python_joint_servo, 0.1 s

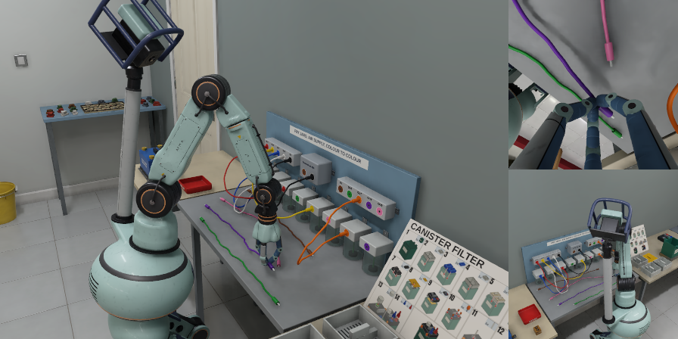R joints 37 14 134 15 25 25, 244 -205 59, 0 1 -100, 26 -97 -1, 0, tips 0 -1 146, 10 7 145, -8 4 144. Torso joints 215. Base. Camera -397 -1257 871, 46 81 -37, 87 -49 0
arm.servo_j([0.650, 0.241, 2.344, 0.261, 0.435, 0.430])
arm.gripper.move(0.000)
arm.move_thumb(0.000, -0.001, 0.146)
arm.move_index(0.010, 0.007, 0.145)
arm.move_middle(-0.008, 0.004, 0.144)
torso.move(0.215)
base.move(0.000, 0.000, 0.000)

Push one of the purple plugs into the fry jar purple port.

arm.servo_j([0.657, 0.192, 2.320, 0.227, 0.508, 0.426])
arm.gripper.move(0.016)
arm.move_thumb(0.000, 0.018, 0.133)
arm.move_index(-0.012, -0.007, 0.129)
arm.move_middle(0.014, -0.008, 0.128)
